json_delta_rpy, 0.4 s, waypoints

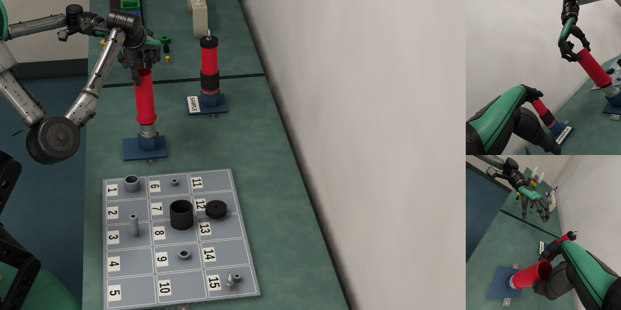R 447 -213 221, 3 -2 -100, 81 59 1, 39, tips 15 19 124, 24 71 125, 5 74 125, -10 43 56, -22 41 51. L 571 -13 156, 26 -66 -70, -26 65 -71, 96, tips 15 12 123, 21 -106 124, 4 -106 125, -12 -107 122, -28 -104 102. Base. Camera -525 -1660 1184, 54 61 -58, 75 -67 0

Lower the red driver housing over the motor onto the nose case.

{"right": {"position": {"x": 1.0, "y": 0.8, "z": -7.6}, "grip": 0.25, "thumb": {"thumb_x": 1.4, "thumb_y": 19.8, "thumb_z": -4.0}, "index": {"index_x": -1.1, "index_y": -7.7, "index_z": -1.4}, "middle": {"middle_x": 0.8, "middle_y": -11.6, "middle_z": -2.8}, "ring": {"ring_x": -0.1, "ring_y": 0.3, "ring_z": -0.2}, "little": {"little_x": 0.4, "little_y": 0.0, "little_z": 0.0}}, "left": {"position": {"x": -0.1, "y": 0.0, "z": 0.0}}, "base": {"forward": 0.0, "left": -0.2, "turn_left": 0.0}}
